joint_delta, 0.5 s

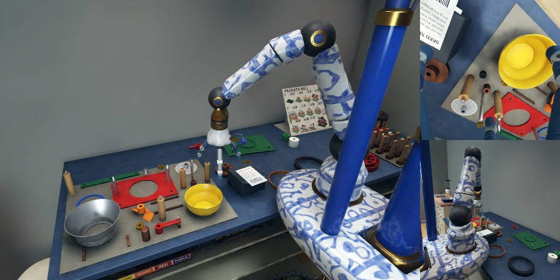R joints -37 20 17 112 -8 49 -39, 316 322 165, -1 -1 -100, -13 99 -1, 142, tips 0 -87 144, 74 43 144, -75 43 145. Torso joints 590. Base. Camera -411 661 686, 82 -34 -47, -39 -92 0

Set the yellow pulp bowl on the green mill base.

R397605503435456460610500t500500501i500500500m500500500 B500500500
